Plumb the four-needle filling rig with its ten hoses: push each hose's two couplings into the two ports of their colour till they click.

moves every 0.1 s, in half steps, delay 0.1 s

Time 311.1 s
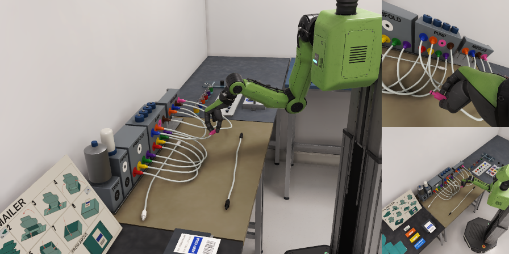C526 R514693636500598479426514565008t515533624i524557626m507555625r490542556e599672649

R479480575500556502500
R479480577500554504500
R479480579502554506500
R478480581501556508500
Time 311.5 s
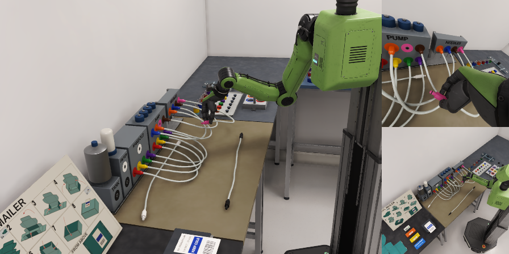C526 R509689652490597480457514589008t514533624i524557626m507555625r490542556e592667658

R480480581501556510500
R482480583503554510500
R484480583503554512500
R486476583505552514500
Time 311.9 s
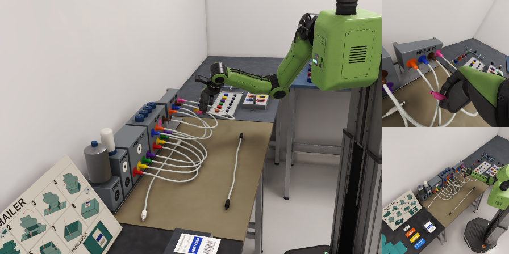C526 R504685669476596488496511599008t514533624i524557626m507555625r490542556e586661666

R490474586505552514500
R492472586507552517500
R496470582507550517500
R501474568507542515500
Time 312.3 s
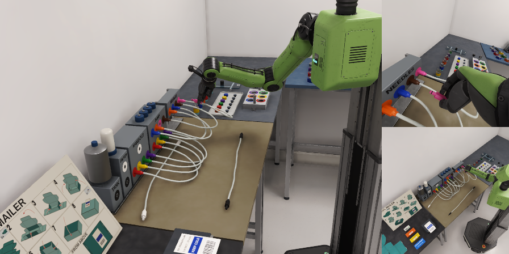C526 R501680687464593504532509594008t514533624i524557626m507555625r490542556e581655673

R503478550505532512500
R502488526504516506500
hold
hold
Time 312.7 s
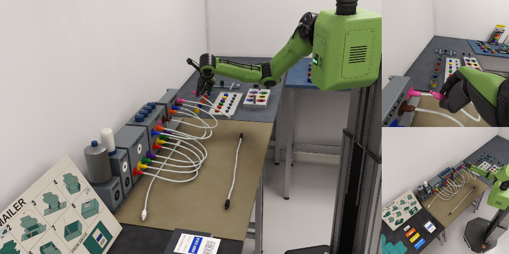C526 R501676697459590514549509587008t514533624i524557626m507555625r490542556e579651676

hold
B499500504
B497500516
B493500533
R500498498 B489500549
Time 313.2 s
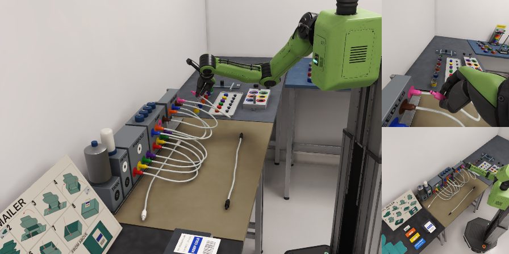C526 R500676695459590513548509588008t514533624i524557626m507555625r490542556e578651676

R500498496 B486499561
B485499569
B485499571
B485499568
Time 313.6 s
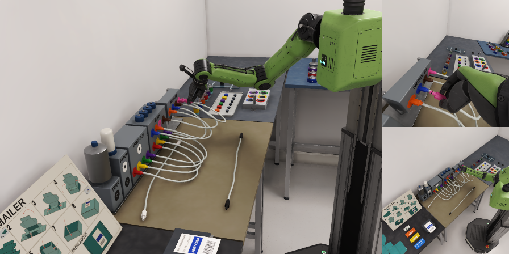C526 R489676672457590506532509594008t514533624i524557626m507555625r490542556e569651666

B486499562
B489499550
B492500535
B496500517
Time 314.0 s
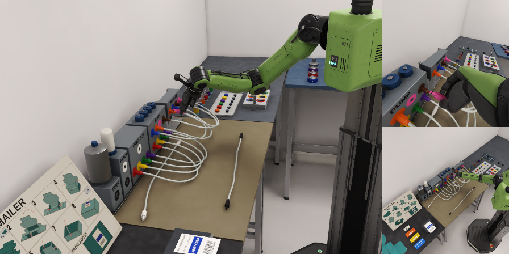C526 R482676645457590498515509599008t514533624i524557626m507555625r490542556e561651654

R498500502
hold
R500500500
hold
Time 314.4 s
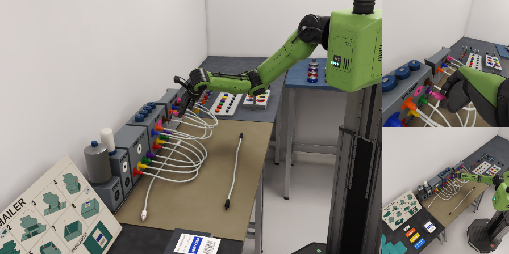C526 R481676641457590497511509599008t514533624i524557626m507555625r490542556e560651652

hold
hold
hold
R483512509499506492500
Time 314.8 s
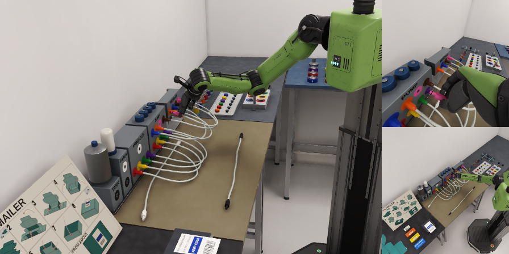C526 R481676641457590497512509599008t514533624i524557626m507555625r490542556e560651653

R469524518495514482500
R461536517492518473500
R461542513488516467500
R465540508486514467500
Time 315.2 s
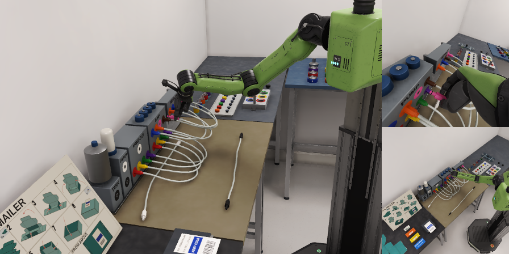C526 R475682644471596497523510597008t514533624i524557626m507555625r490542556e554649646

R472532502484512471500
R476520502487506483500
R474508506490502493500
R475502508494500500500
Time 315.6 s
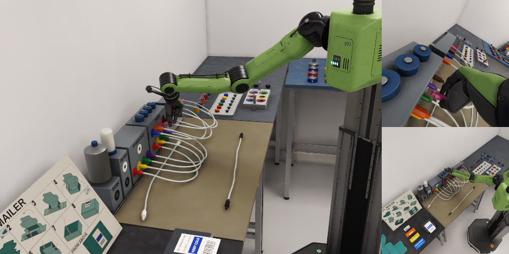C526 R469688645487598488531516594008t514533624i524557625m507555625r490542556e542640635

R481500507496500502500
R490500503
hold
hold
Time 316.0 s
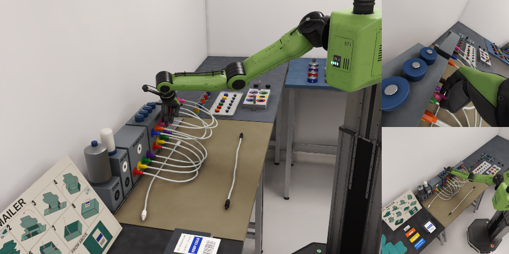C526 R466688646487598485531519593008t514533624i524557626m507555625r490542556e539636633

hold
R490498501498500502500
R484496503496500504500
R484496501
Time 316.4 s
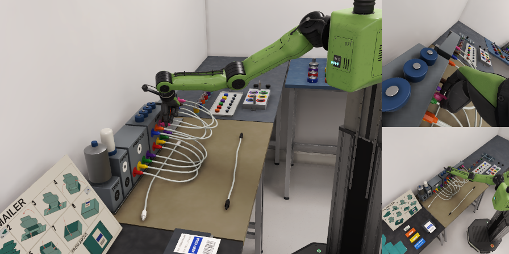C526 R465688646487598484531519593008t513533624i524557626m507555625r490542556e538636633

hold
hold
R494498500500500502500
Rt504527490i497486495m499488494r499501500
